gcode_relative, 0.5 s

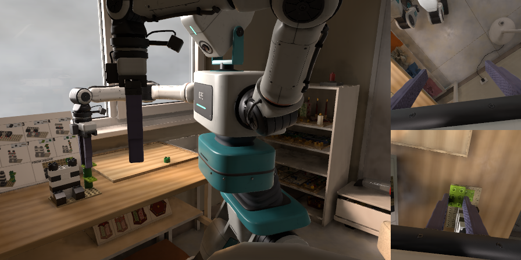R 524 -288 105, 0 0 -100, -50 87 0, 31. L 354 260 316, 0 0 -100, 0 100 0, 128. Base. Camera 369 811 467, -24 -95 -22, -97 24 0

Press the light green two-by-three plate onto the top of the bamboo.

T1 G91 G1 X0.1 Y0.2 Z2.1 A-0.1 B-0.2 C0.0 S43.9
